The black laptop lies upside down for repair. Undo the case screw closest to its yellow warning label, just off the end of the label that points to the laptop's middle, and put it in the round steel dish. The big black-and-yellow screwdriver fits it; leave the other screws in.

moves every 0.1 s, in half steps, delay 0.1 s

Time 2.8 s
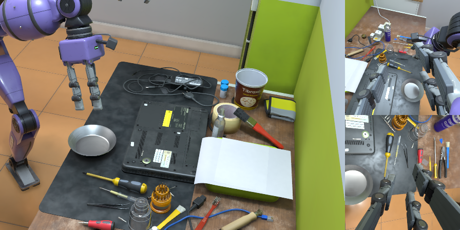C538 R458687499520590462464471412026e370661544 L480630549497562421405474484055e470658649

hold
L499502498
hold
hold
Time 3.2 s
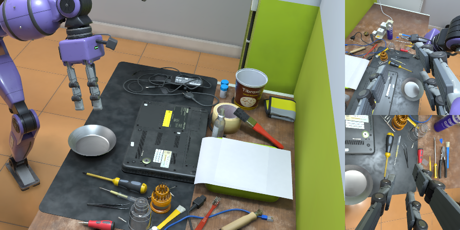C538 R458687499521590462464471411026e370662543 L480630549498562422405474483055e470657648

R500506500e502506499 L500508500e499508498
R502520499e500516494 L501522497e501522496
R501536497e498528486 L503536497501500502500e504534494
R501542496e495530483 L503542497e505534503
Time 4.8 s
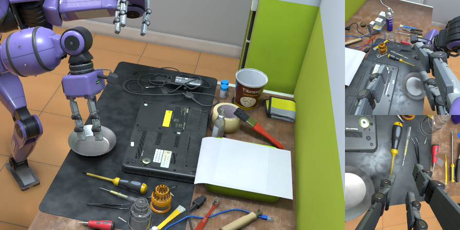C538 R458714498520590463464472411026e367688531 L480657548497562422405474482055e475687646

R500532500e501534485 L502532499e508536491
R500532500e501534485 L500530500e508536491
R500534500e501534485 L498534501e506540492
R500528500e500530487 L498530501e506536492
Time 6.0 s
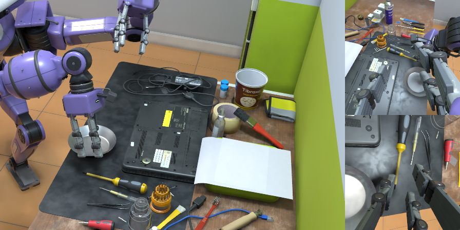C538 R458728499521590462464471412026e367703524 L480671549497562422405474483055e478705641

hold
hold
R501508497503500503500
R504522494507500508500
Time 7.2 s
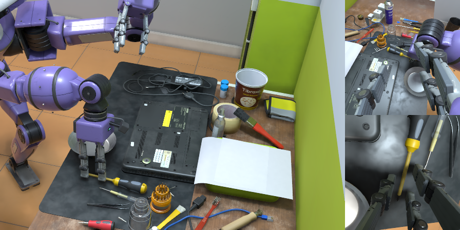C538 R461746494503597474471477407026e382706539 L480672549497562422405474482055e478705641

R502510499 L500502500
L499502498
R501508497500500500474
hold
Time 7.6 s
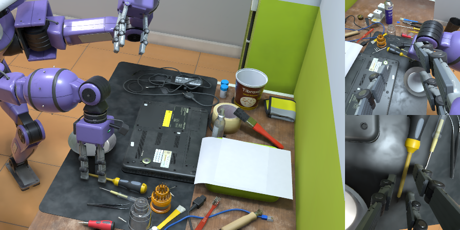C538 R461747494504597474471477407026e382706539 L480672549497562422405474483055e478705641

hold
hold
hold
L500500500
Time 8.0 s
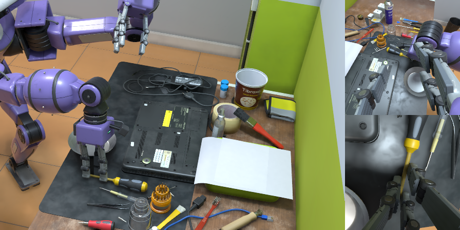C538 R461747494504597475471477407007e382707539 L480672548497562422405474483055e478705641

hold
hold
hold
R500494500497500499500
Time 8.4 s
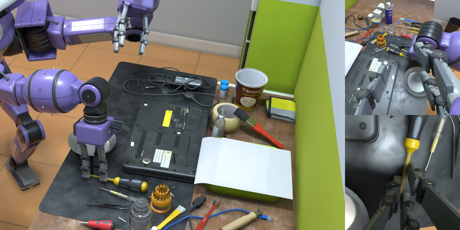C538 R461747494504597474471476407007e382707538 L480672549497562422405474483055e478705641

R498484501496500495500
R495472504495500491500
R494464506496500487500
R497462511498496482500
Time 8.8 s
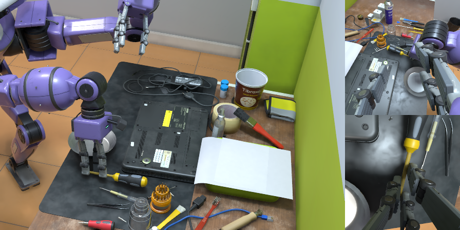C538 R460743495508595471470474408007e378707533 L480672549497562422405474483055e478705641

R502466518500490475500
R507468527504484467500
R510468532506480460500
R511470534507478456500
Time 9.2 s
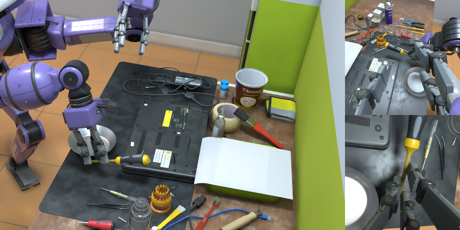C538 R462734500536590474474482405007e361710519 L480672549497562422405474483055e478705642

R512470536507476456500
R514468536507476458500
R514468537507476458500
R512468538507478456500
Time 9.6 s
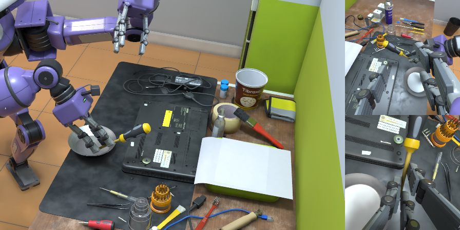C538 R464728509566574487488493401007e348720510 L480672549497562422405474483055e478705641

R512468536507478456500
R512468536507476456500 L499506492
R512468536507476456500 L498514482
R511470534507478456500 L495524470
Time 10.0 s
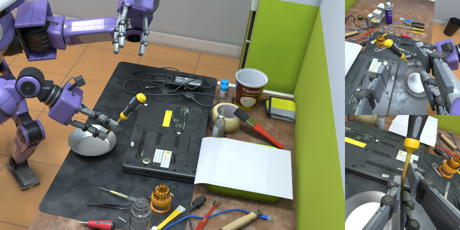C538 R466721516586551501502499400007e341729508 L480673547497562422405474483055e478705641

R511470534507478458500 L495528466
R509474529505482465500 L497524470
R506482519502488474500 L498518480
R503490510502494487500 L497508490
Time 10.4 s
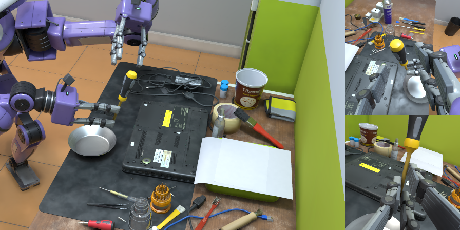C538 R468715523596525516516500401007e337742508 L479678541497562422405474482055e478708639

L499502496
hold
hold
R501500502 L501508491
R499498503499500503500 L500518479
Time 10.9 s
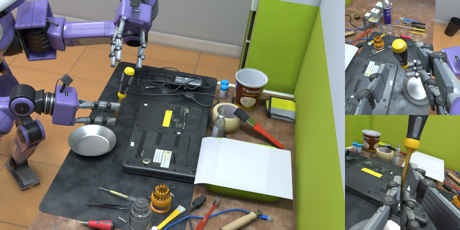C538 R468714524596521517518500402007e337745509 L478679540497562422405474483055e478708638

L499528465
R498498501499500503500 L499532458499502498500
L498536454
L499536456
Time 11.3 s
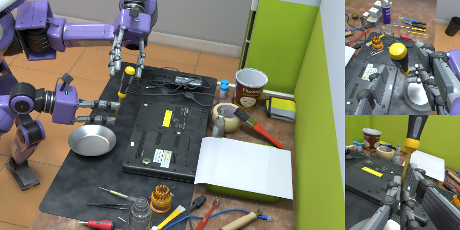C538 R468714524596523517518500402007e337744509 L478684533497562422405474483055e478711635

L497528465
L498518475
L500510487
hold
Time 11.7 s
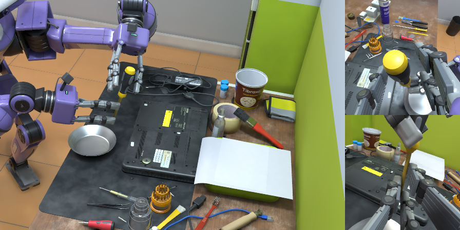C538 R468714524596523517518500402007e337744509 L478691524497562422405475483055e478714630

hold
L498500501500500500460
L498500501500500500460
L500500500500500500460
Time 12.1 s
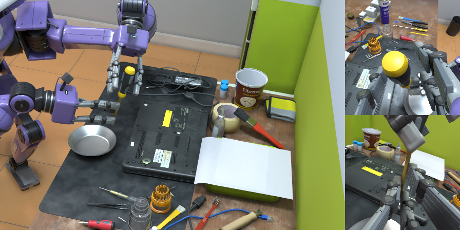C538 R468714524596523517518500402007e337744509 L478691524497562422405475483055e478714630

hold
L500498500500500500460
L500498500500500500464
hold
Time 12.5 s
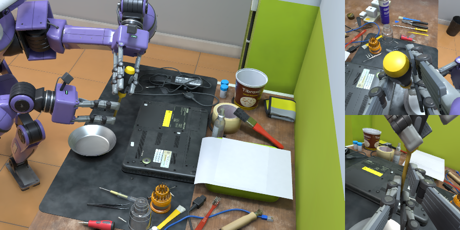C538 R468714524596523517518500402007e337744509 L478691524497562422405475483027e478714630

hold
hold
hold
R502500499501500502518
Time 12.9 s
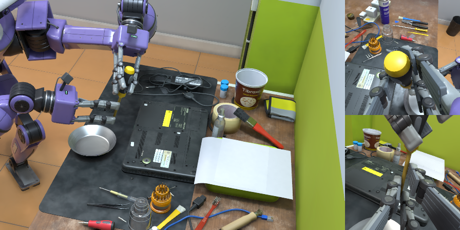C538 R468714524596523517518500402007e337744509 L478691524497562422405475483025e478714630

hold
L498500501
hold
hold
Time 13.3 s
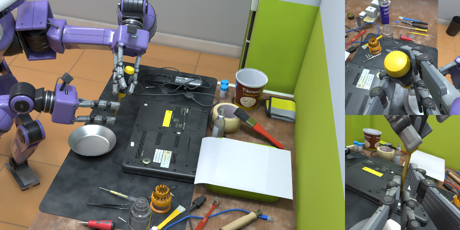C538 R468714524596523518518500402020e337744509 L478691524497562422405475483024e478714630

R500500500
R496500499500500500540 L507502502
R493498498500500500540 L518504505
R489496497500500500540 L533510510501496497500
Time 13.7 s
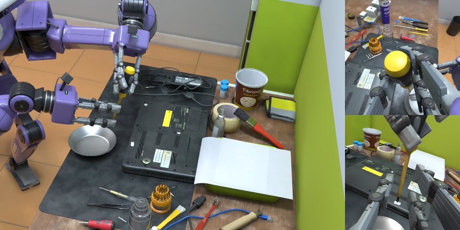C538 R467714524596523517518500402040e337744508 L479691524497562422405475483024e478714631

R483496499500500500531 L549516522502492493500
R487498498500496500500 L562522535505486488500
R499502498499488498500 L568528548505480484500
R518512496501480497500 L568532554506478479500
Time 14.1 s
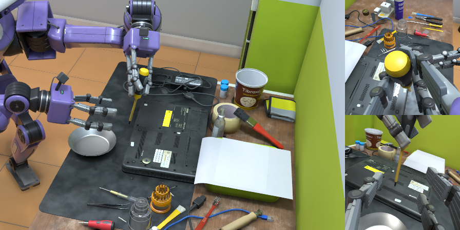C538 R465714523595523521522500402080e335744508 L492697532511564424405483473024e479715640

R535520497503470495500 L568530554508476479500
R544522499503464495500 L561526547508478480500
R545524496503464495500 L547522535506484486500
R537520499500470494500 L528514522503490491500
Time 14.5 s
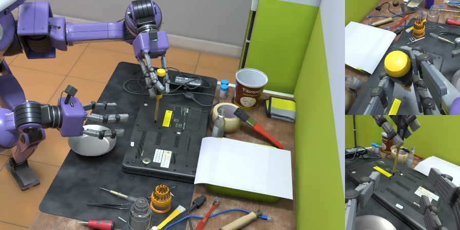C538 R473718522588520542543501410080e344747512 L505702541530564430409498459024e479714650

R530516501501478496500 L512504511
R519508500501486497500
hold
hold
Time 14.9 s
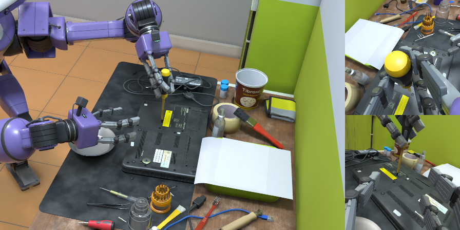C538 R478721523581517556557500418080e357745518 L507703544534564431410501456024e479714653

hold
hold
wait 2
L499500498
hold
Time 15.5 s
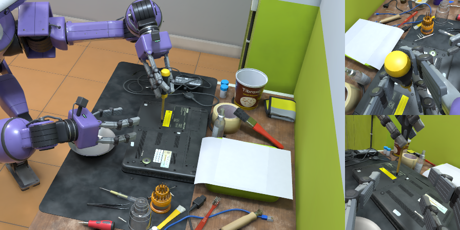C538 R478721523581517556556500417080e357745518 L507703543534564431410501456024e479714653

hold
R500500500
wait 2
L498500501500504500500
R500500500 L497500499500512500500
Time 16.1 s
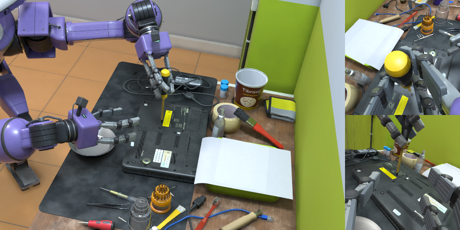C538 R478721522582517555556500417080e357745518 L507703543534564431410501457024e479714653

L497500499500522500500
L497502499501534502500
L496502499501548502500
L496504499500558500500
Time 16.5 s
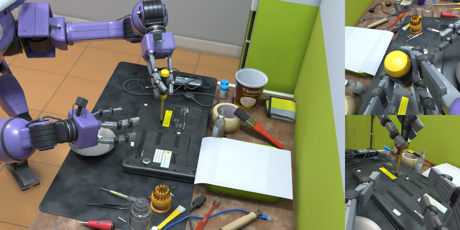C538 R478721522582517555556500417080e357745518 L506704543513565425402500482024e479715653

L496506499500562500500
L496504499501564502500
L495504497502564499500
L493504498502560499500
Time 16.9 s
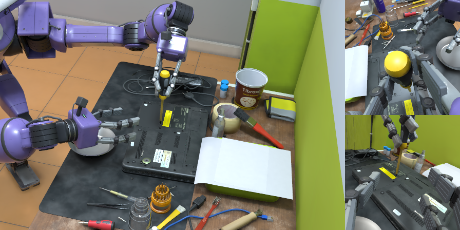C538 R478721522582517555556500417080e357745518 L505705543475564428405499531024e479717640

L494504500502550499500
L494502500502538499500
L496502499501526497500
L498500501501514497500
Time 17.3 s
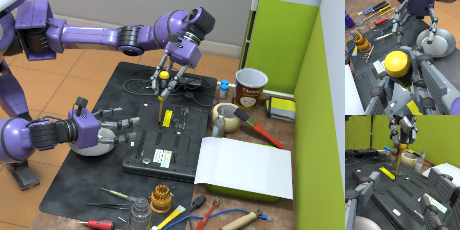C538 R478721522582517555556500417080e357745518 L504705543454564439420499559024e476711625

L501500502502506499500
L500500500
hold
hold
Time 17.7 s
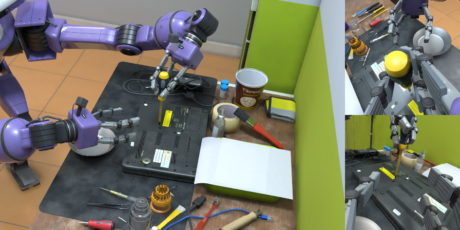C538 R478721522582517555556500417080e357745518 L504705543452565441421499562024e475709623

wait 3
L501498502
hold
L501500502
hold
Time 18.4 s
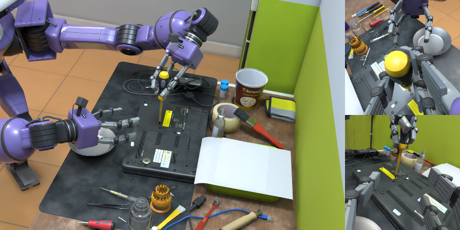C538 R478721522582517555556500417080e357745518 L504705543453565440421499561024e475709623

hold
L500502500
L501506502
L501512504
L504514505
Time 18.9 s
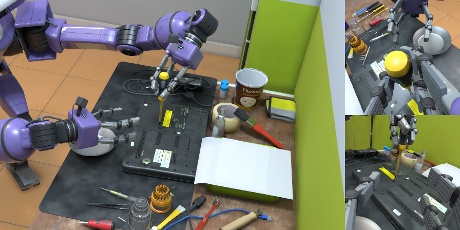C538 R478721522581517555556500417080e357745518 L504707544453565440421499561024e476710624

L504510505
L501508504
L501508502
L500508500
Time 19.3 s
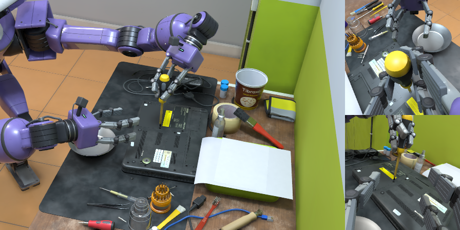C538 R478721522582517555556500417080e357745518 L505709545453565440421499561024e476712625

L500506500498502501500
L500506500
L500508500500500500500
L500508500
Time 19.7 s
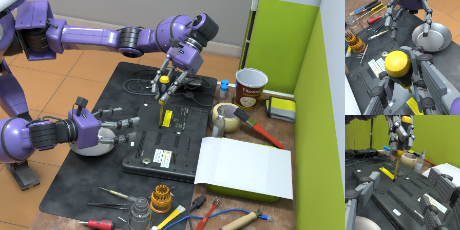C538 R478721522582517555556500417080e357745518 L505710545452564440422499562024e477713626

hold
hold
hold
hold
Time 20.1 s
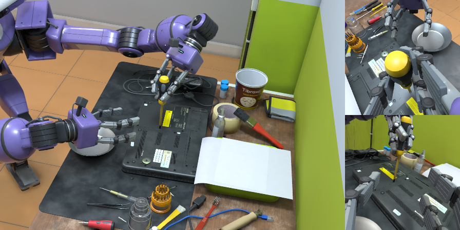C538 R478721522582517555556500417080e357745518 L504710545452564440422499562024e477713626

hold
hold
L503508497500494500500
L505510496501488502500
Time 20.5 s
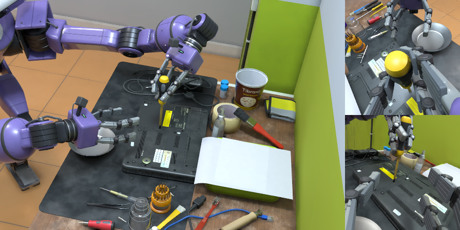C538 R478721522582517555556500417080e357745518 L504710545452564440421499562024e477713626

L506510498501480502500
L506510498500470500500
L506508498502460499500
L506508498502450499500
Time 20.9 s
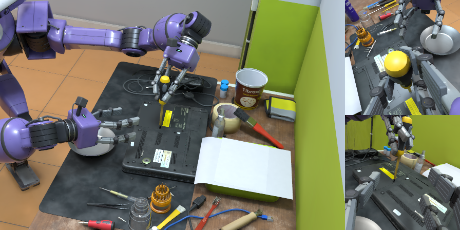C538 R478721522582517555556500417080e357745518 L505710544467564430409499542024e479719638

L506508498502438499500
L506508500500430500500
L504508501500426500500
L504508501502424499500
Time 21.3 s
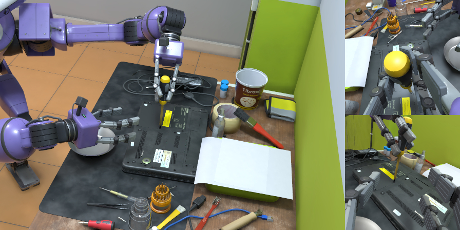C538 R478721522581517555556500417080e357745518 L506710544501563422400498498024e479719655

L504508501504422501500
L505510503503422503500
L506508504501422502500
L506508504501420502500
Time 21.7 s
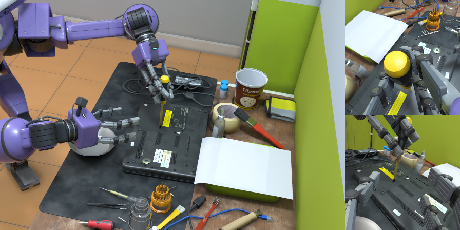C538 R478721523581517556556500417080e357745518 L507710545544564436418499442024e478714658

L505508503503418501500
L503506501503420501500e494498384
L501506502500422500500e486468404
L501506504500426500500e480450418
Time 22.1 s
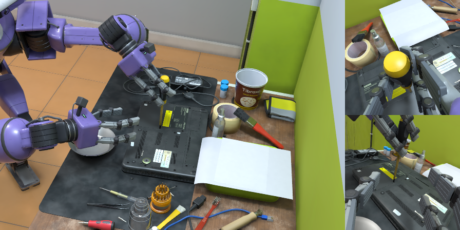C538 R478721523581517556556500417080e357744518 L508710546574564478473499404024e478712631

L501506502500438500500e477428442
Re499500498 L500506500500450500500e474412464
L501506504498460501500e471416476
L501506504498466501500e472432478
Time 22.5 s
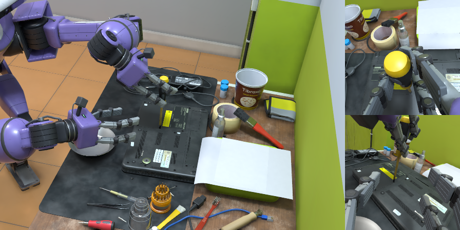C538 R478720523581517556556500417080e357745518 L508710547577564509513499401024e472695621

L501504504500472500500e476454478
L501504502500482500500
L501500502500490500500e491486492
L503492501e493486498
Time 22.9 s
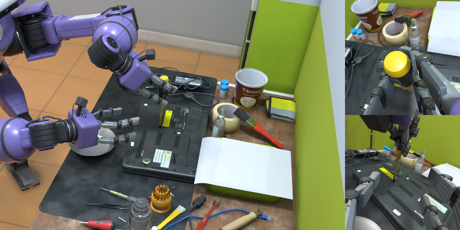C538 R478721522581517555556500417080e357745518 L508710547574564520527498404024e468689617

L502490499500504500500e498490507
L500494500500514500500
L500498500500528500500
L501500497500542500500
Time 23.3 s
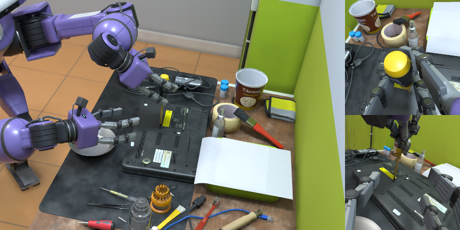C538 R478721522581517555556500417080e357745518 L508709547576564515520499402024e468687619

L503500495500560500500
L500500494501578502500e532538612
L501500496499594503500
L501500496499604503500
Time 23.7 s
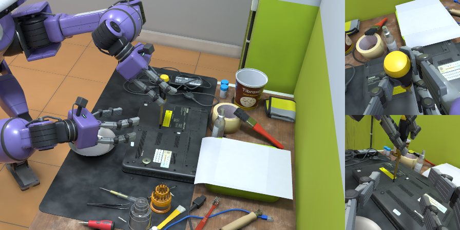C538 R478721522582517555556500417080e357745518 L508709546570564469460499408024e475694645

L496498495499600503500
L494498496498590501500
R499502498 L494498496498584501500
L497498499498580501500
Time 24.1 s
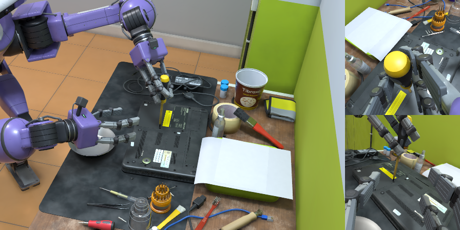C538 R478721522582517555556500417080e357745518 L507709545538565434414499449024e475698662

R500500500 L499496498498578501500
L497498499498578501500
L497500497500582500500e510494438
L495498497500582500500
